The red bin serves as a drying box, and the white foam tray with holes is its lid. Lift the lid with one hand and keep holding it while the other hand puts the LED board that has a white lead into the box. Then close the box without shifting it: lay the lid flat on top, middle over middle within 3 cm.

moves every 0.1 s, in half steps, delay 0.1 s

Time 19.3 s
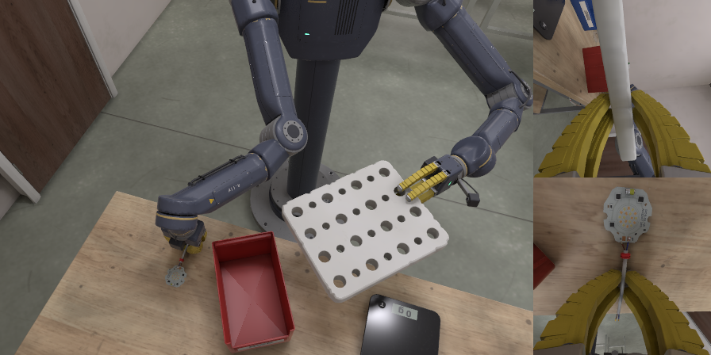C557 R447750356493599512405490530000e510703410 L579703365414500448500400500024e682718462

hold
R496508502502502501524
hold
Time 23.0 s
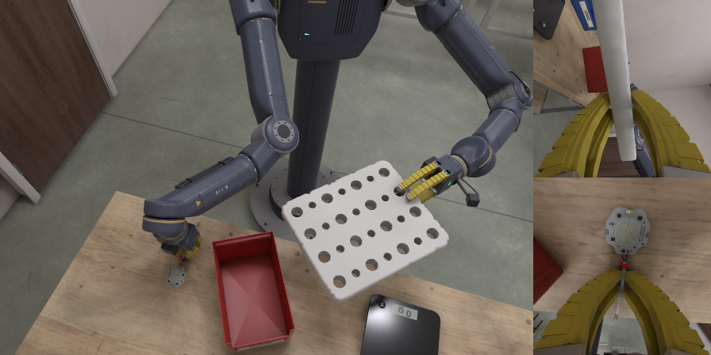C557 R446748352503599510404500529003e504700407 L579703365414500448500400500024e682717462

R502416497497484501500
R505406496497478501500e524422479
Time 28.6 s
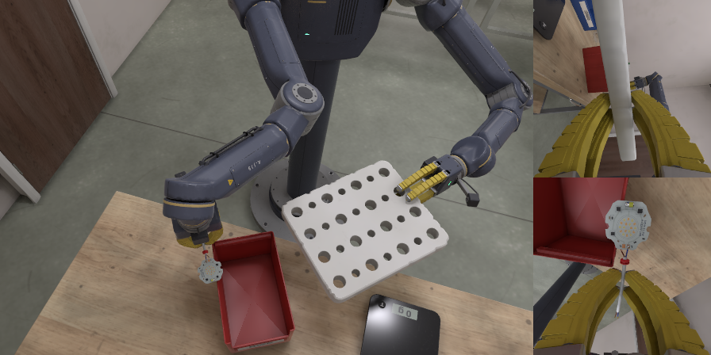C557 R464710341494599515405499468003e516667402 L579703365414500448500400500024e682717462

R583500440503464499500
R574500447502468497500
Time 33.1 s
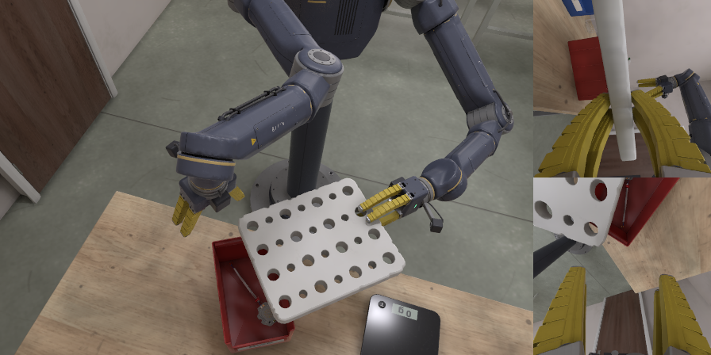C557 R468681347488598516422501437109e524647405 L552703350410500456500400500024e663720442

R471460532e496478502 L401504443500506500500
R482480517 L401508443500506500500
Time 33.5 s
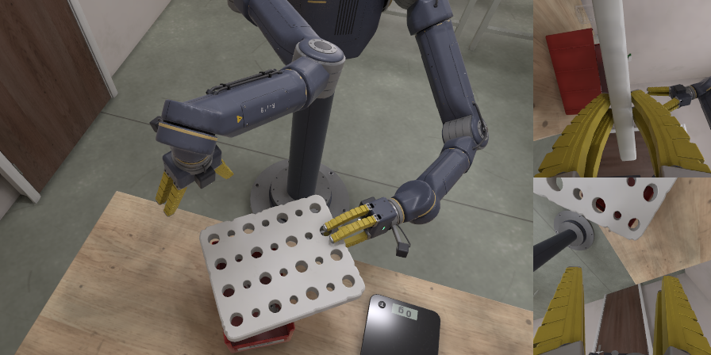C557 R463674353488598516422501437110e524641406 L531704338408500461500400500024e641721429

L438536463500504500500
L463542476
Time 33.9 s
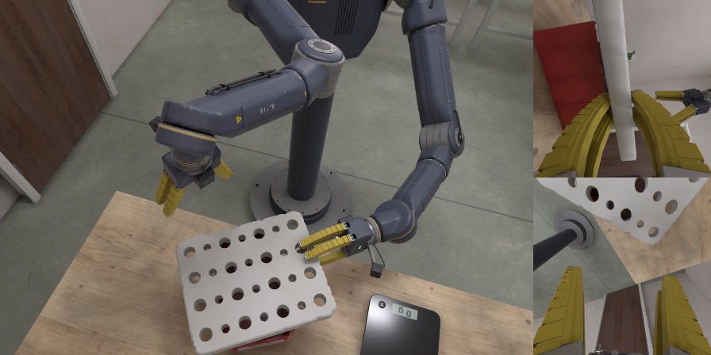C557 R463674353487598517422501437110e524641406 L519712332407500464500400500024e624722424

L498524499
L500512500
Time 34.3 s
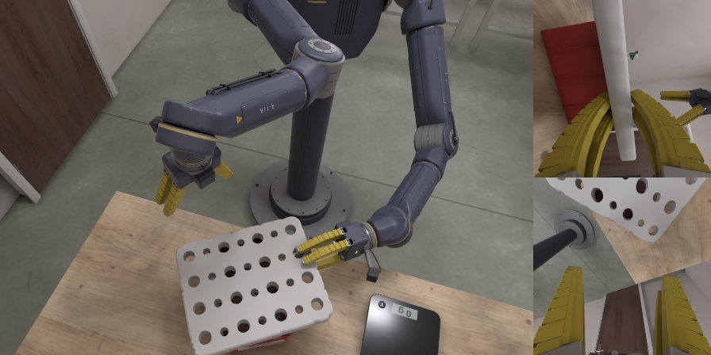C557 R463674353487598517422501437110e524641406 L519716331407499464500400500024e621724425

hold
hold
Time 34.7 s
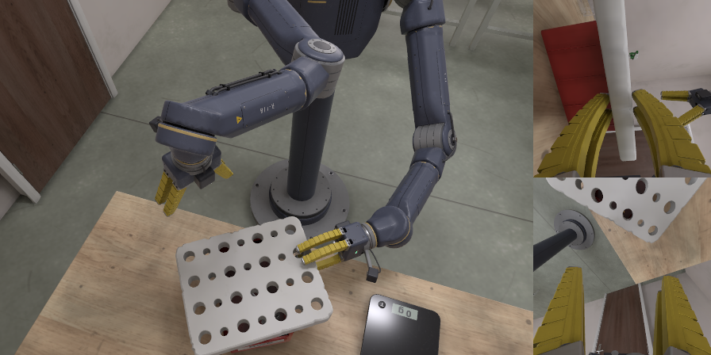C557 R463674353487598517422501437110e524641406 L519716331407500464500400500040e620725425

hold
hold
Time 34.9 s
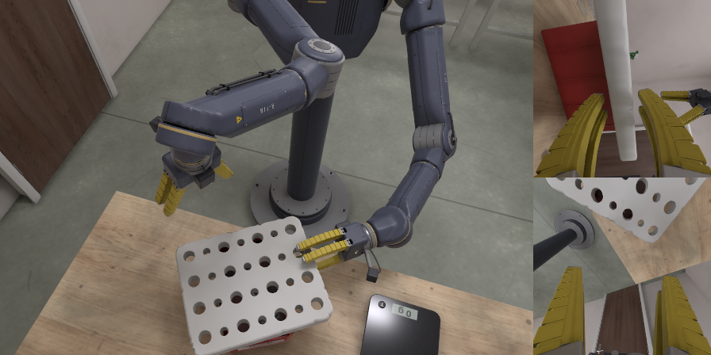C557 R463674353487598517422501437110e524641406 L519716331407500464500400500053e620725425

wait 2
L511500504500500500540
L524500510500500500540
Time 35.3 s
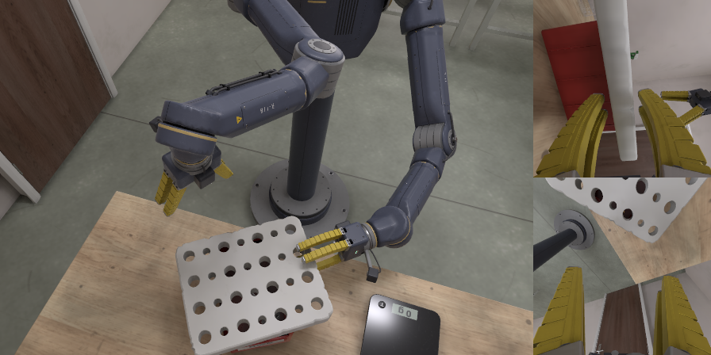C557 R463674353487598517422501437110e524641406 L519716331407500464500400500053e620725425

L545500518500500500540
L559496522500500500540
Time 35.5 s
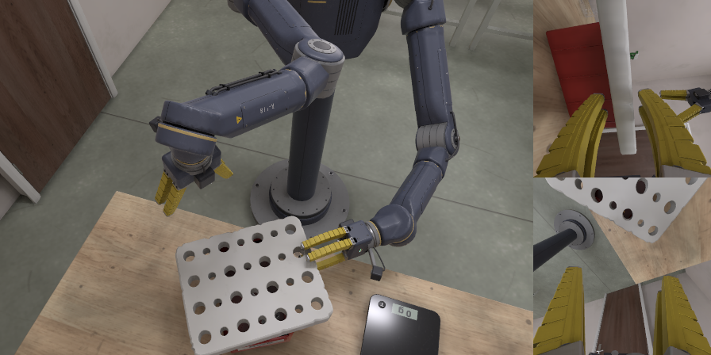C557 R463674353487598517422501437110e524641406 L522716333407500464500400500056e622725426

L575490527500500500540
L582484531500500500536
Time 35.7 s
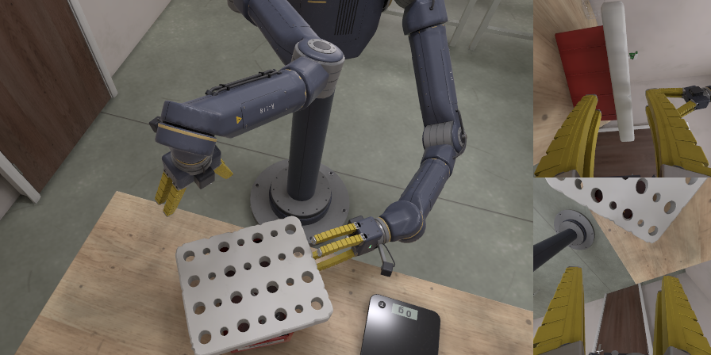C557 R463674353488598517422501437110e524641406 L529716335407500464500400500080e628726428

L579478531
L570474528
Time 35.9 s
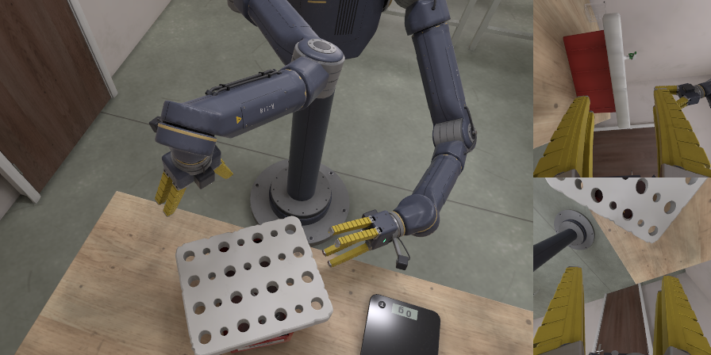C557 R463674353488598517422501437110e524641406 L538714338407500463500400500094e637727431

L552480522
L536488514
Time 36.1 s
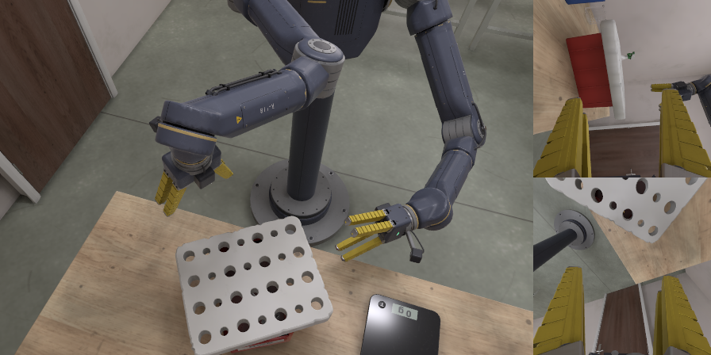C557 R463674353488598517422501437110e524641406 L545711341407500463500400500109e644726434

L515492507
L504496500
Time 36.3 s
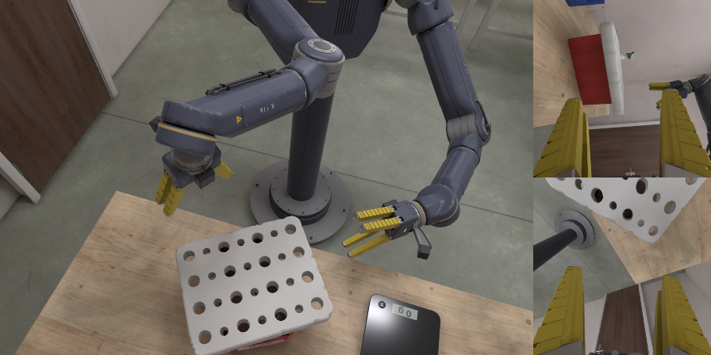C557 R463674353488598517422501437110e524641406 L548710342407500464500400500110e647726436

hold
L500500500
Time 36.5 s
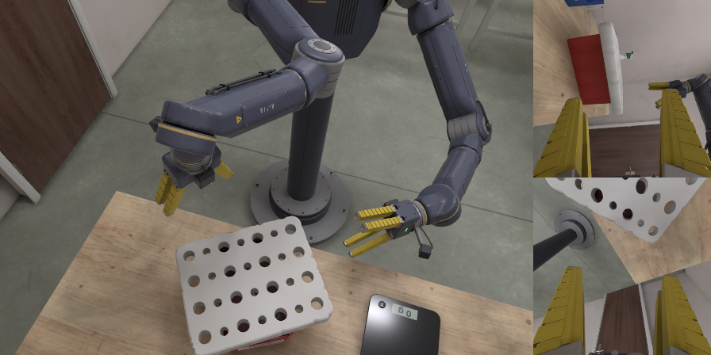C557 R463674353488598517422501437110e524641406 L548710342407500464500400500110e648725436

hold
R499500502
hold
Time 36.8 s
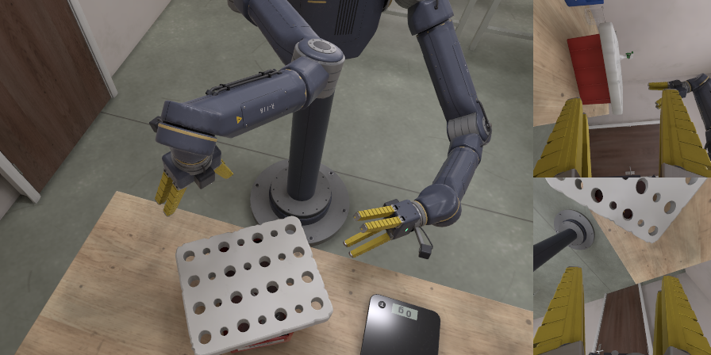C557 R463674353487598517422501437110e524641406 L548710342407500464500400500110e648725436

hold
hold
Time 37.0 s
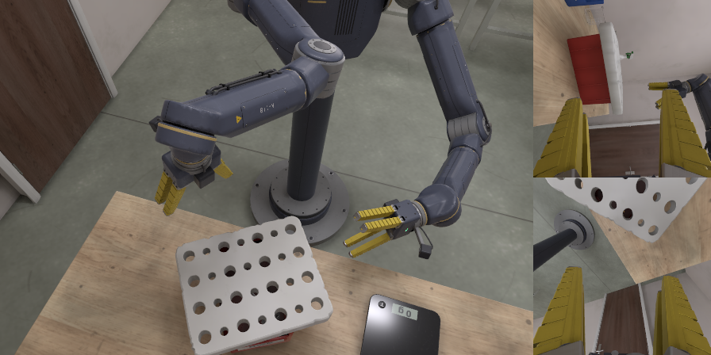C557 R463674353487598517422501437110e524641406 L548710342407500464500400500110e648725436

hold
hold
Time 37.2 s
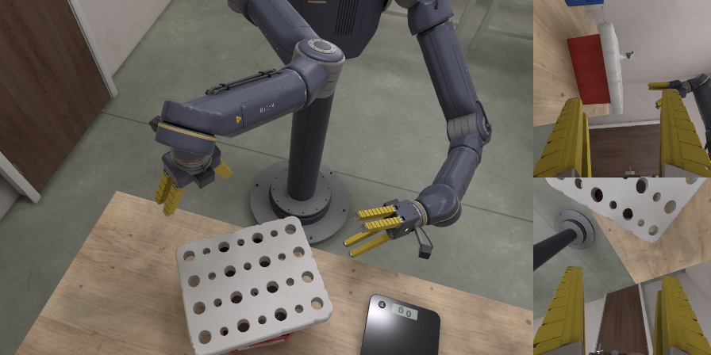C557 R463674353487598517422501437110e524641406 L548710342407500464500400500110e648725436

hold
hold
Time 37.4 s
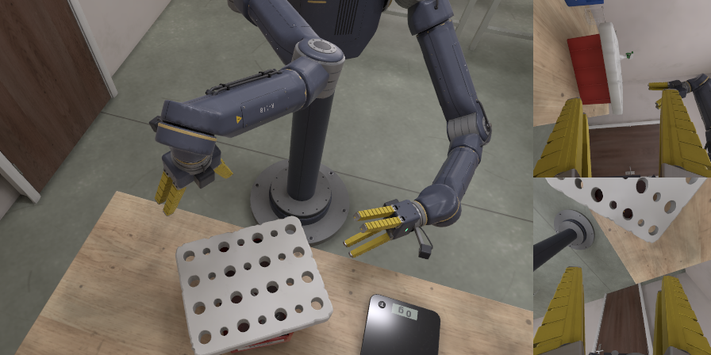C557 R463674353487598517422501437110e524641406 L548710342407500464500400500110e648725436

hold
hold
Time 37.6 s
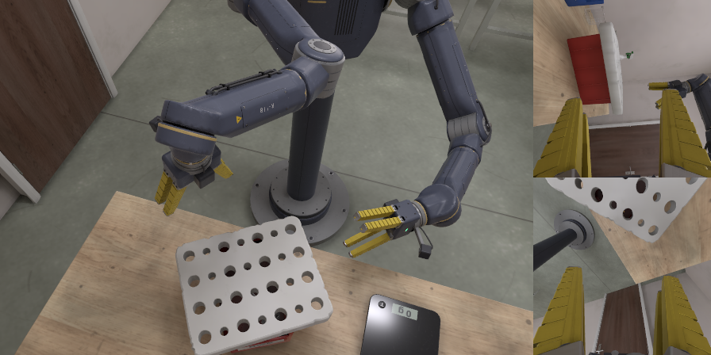C557 R463674353487598517422501437110e524641406 L548710342407500464500400500110e648725436

done
